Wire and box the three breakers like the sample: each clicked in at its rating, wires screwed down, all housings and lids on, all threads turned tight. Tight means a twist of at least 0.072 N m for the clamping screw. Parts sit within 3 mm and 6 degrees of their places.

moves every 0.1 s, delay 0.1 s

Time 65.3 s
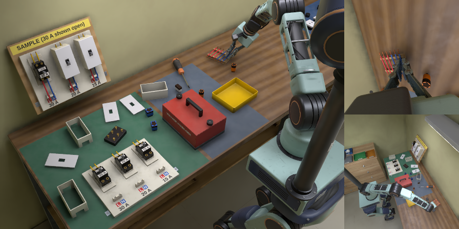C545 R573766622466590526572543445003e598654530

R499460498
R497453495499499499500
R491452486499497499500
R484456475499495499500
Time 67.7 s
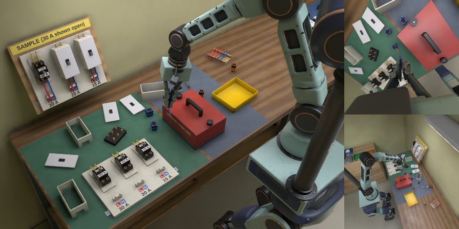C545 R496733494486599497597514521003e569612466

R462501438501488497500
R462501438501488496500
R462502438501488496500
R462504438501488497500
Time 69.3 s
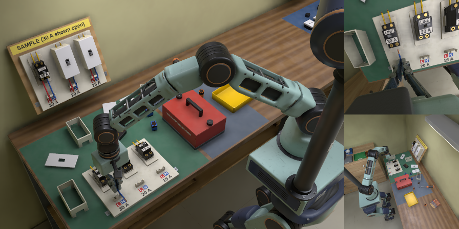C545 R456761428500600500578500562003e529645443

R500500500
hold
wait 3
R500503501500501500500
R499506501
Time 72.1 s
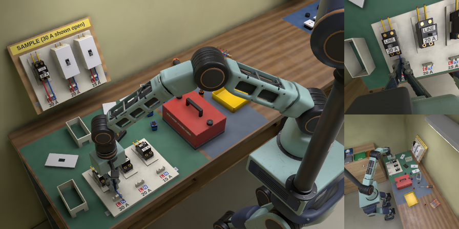C545 R453766432500600500579500561003e527650444

hold
R500500500500500500510
R500500500500500500507
hold
hold
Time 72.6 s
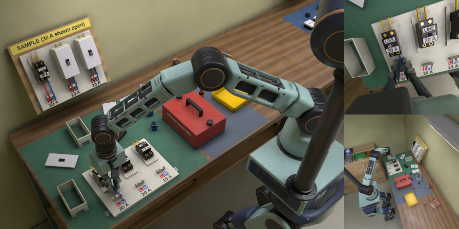C545 R453766432500600500579500561013e527650444

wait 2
R500497500
R500492500
R500483500
R500473501
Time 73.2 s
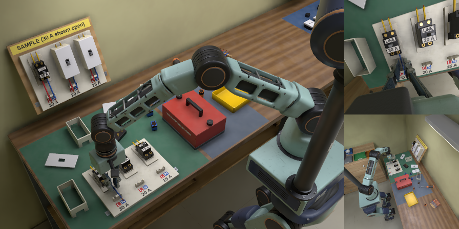C545 R453762432500600500579500561013e528648445

R502463503500501501500
R505457508500502501500
R512456518499504500500
R518460530499506501500
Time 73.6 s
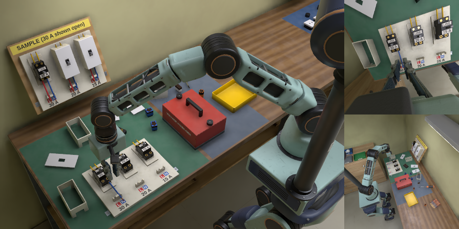C545 R455745436498600499581502559013e535637447

R526467543498508502500
R531476551498510502500
R534484557498511502500
R536490558498511503500
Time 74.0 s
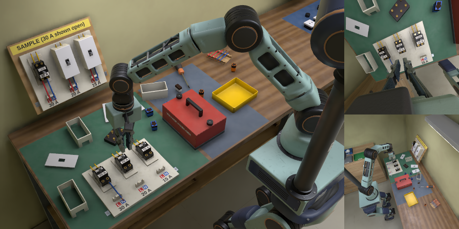C545 R468734457494600497588507547013e550622456

R536495559498512503500
R537498560499512503500
R536500560499512503500
R537500560499512503500
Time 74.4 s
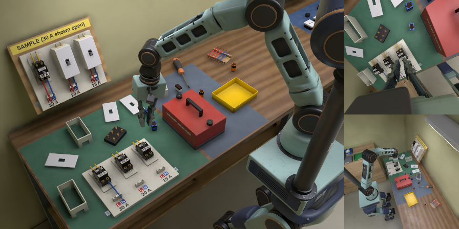C545 R482732480488599496594512532013e560616463

R537500560499512503500
R536500559500511503500
R537499560500511503500
R537499560500512503500
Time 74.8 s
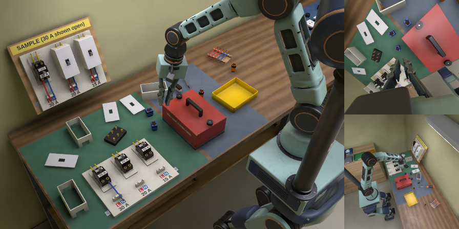C545 R498732506482598497597518515013e570612470

R537500561500512503500
R536500559500512503500
R536500560500512503500
R536500560501512504500
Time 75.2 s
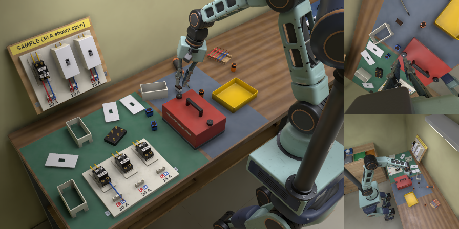C545 R514732533477597500597523497013e577612478

R536500560501512504500
R536499560501512504500
R537500561501512503500
R538500561502512503500
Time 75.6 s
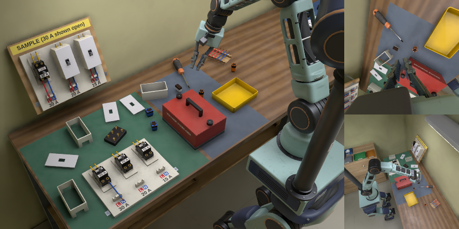C545 R530732559472596505594529480013e582615489

R536499560502512504500
R537499561502512504500
R537501561502512503500
R536503559502512503500
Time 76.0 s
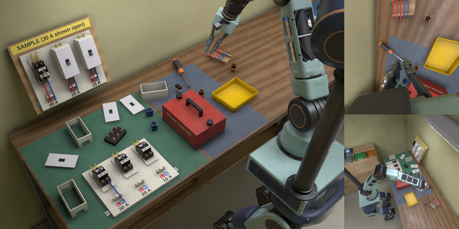C545 R548732589468594513586534463013e587624505

R535507558503512504500
R535513558503511504500
R532520553503510503500
R528526547503509502500
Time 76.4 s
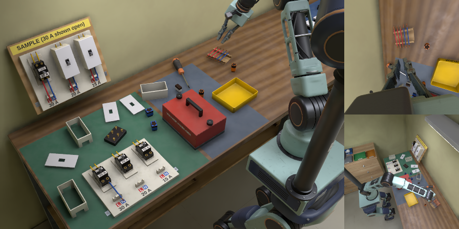C545 R563737614466592521577540450013e593638519

R520531534502507502500
R512534522502505501500
R505534511
R500529503
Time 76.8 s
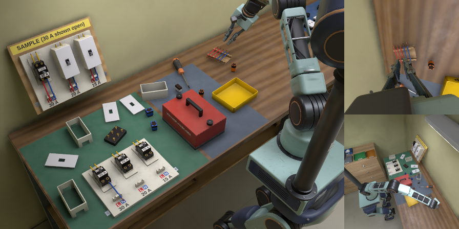C545 R569751624466591525572542445013e596650527

R500522500501501500500
R500514500
hold
hold
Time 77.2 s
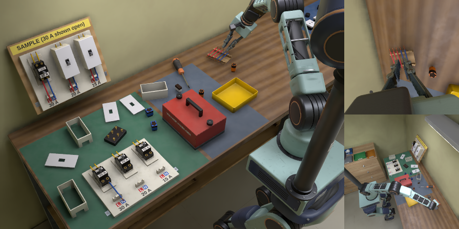C545 R569758625466591526572542445013e596653529

hold
R500500500
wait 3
R501505498
R503510497
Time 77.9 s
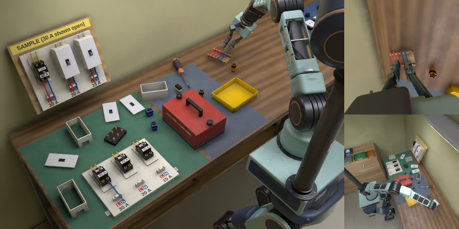C545 R569758625466591526572542445013e596653529

R503517497
R501521498
R498520500
R497515502
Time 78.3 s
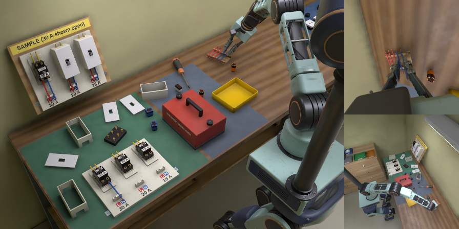C545 R570765623466591526572542445013e597657531

R498508502
R498505501
R499502501
hold
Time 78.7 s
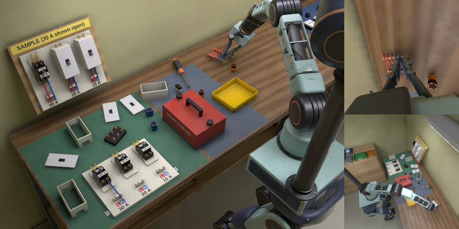C545 R569769624466591526572542445013e597659532

hold
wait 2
R500500500500500500487
hold
hold
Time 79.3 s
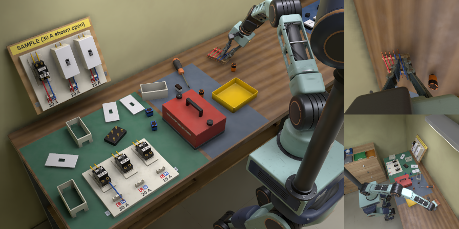C545 R569769624466591526572542445011e597659532

hold
hold
hold
hold
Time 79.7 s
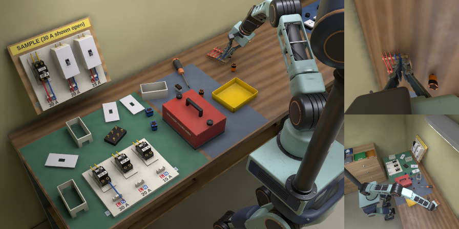C545 R569769624466591526572542445003e597659532

hold
R500497500
R500492500
R500484500
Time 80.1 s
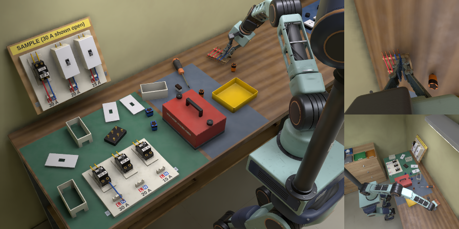C545 R569767624466591526572542445003e597658531

R500475500
R499465499
R498456497500499500500
R495454489499497500500
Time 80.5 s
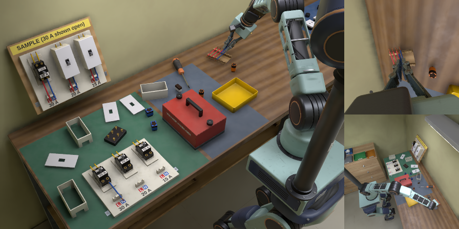C545 R569753624466590526572543445003e596650527

R490456480499496499500
R483463468498494498500
R476470456497491497500
R472479447497489497500
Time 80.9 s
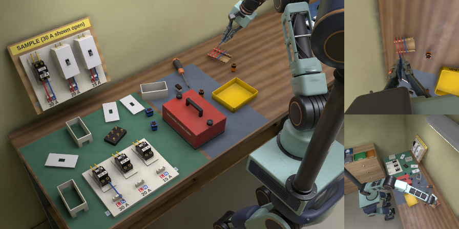C545 R562737611467592521578540451003e593635517

R469485442497487497500
R469492440498487496500
R468497440498487496500
R468500439497487496500
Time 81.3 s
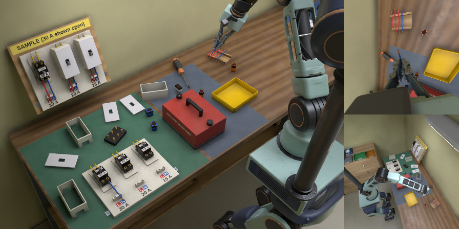C545 R549732585468594514587535466003e589622502

R468500438497487496500
R468500439498487496500
R468500439498487496500
R468501440498487495500
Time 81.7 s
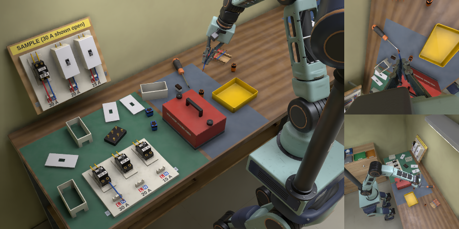C545 R535732559472596506594528483003e585615489

R468501440499487495500
R469500440499487496500
R468500439499487496500
R468500440499488496500
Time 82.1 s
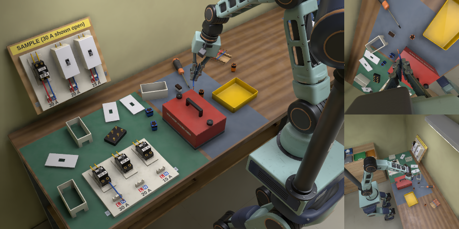C545 R521732532478598500598522501003e581611478

R468501440500488496500
R469500440500487496500
R469500440500487496500
R468501440500487496500
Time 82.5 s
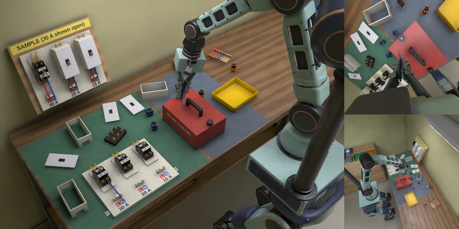C545 R508732506485599497597515520003e576610470

R468501440500487496500
R468501441501488497500
R468501440501488497500
R469503440501487497500
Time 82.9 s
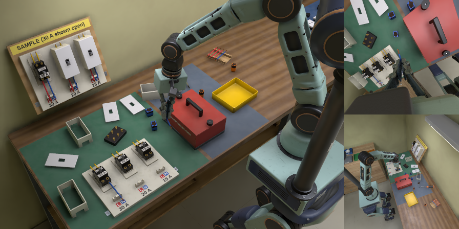C545 R496733483491600497593510536003e571611465

R469507441501487497500
R470512443501488497500
R471517445501489497500
R475524453502490498500
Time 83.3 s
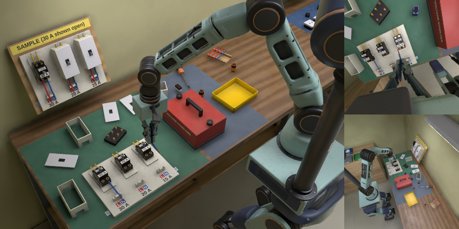C545 R481738454498600498584503554003e555618456

R480529462501492499500
R487533476500495500500
R493535487500497500500
R497532494
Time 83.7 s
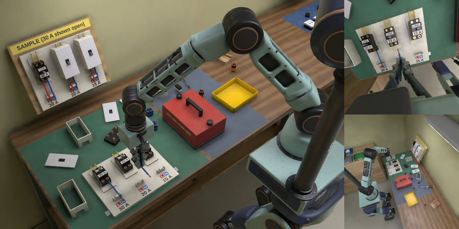C545 R475750443500600499579500561003e545625452

R499528499
R500520501
R500513501
R501506500
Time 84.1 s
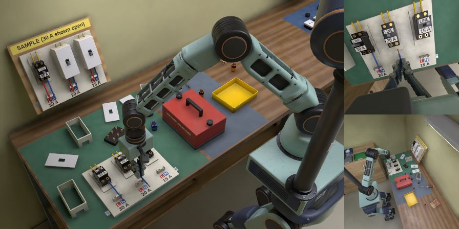C545 R474761442500600499579501562003e539632451

hold
hold
hold
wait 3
R498501502501500500500
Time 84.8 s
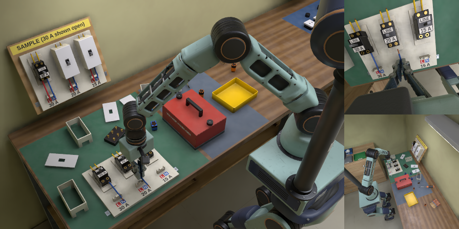C545 R475762442499600499579501562003e539632451

R497502503501501501500
R497505504501501501500
R497508504501501501500
R497508503
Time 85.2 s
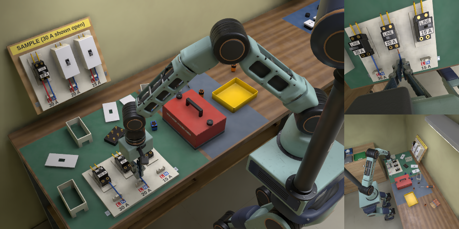C545 R473763443498600501579501561003e538633451

R498507503
R497504504
R496502505
R497500504
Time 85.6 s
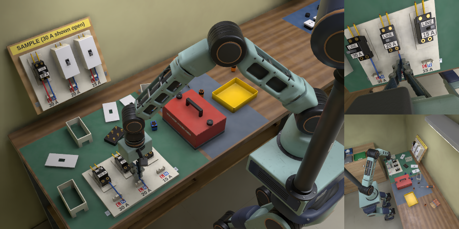C545 R472766445498600501580501561003e536635451

R498500502
hold
hold
hold
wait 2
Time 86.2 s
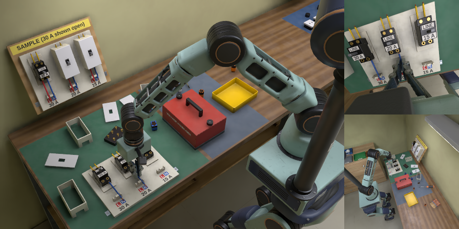C545 R472766446498600501580501561003e536635452

R499500501
R498500502
R497500503
R497501504
R497501504
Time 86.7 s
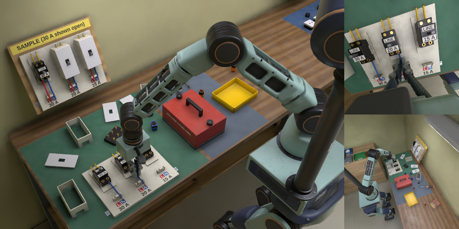C545 R471766446498600501579501561003e536636452

R496500504
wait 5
R496500505
hold
R495500506
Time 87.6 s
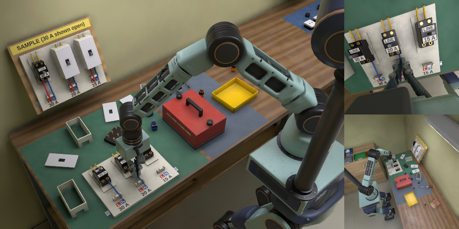C545 R471766446499600501579500561003e536636453

hold
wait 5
R495501507501500501510
R494501507501500501507
hold
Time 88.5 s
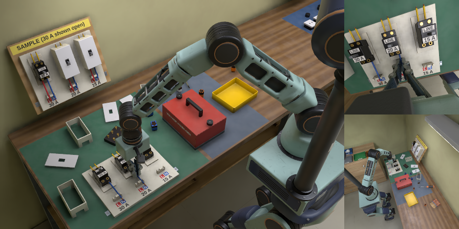C545 R469766448498600501580501561012e535637453

R500500500
R501499499
hold
hold
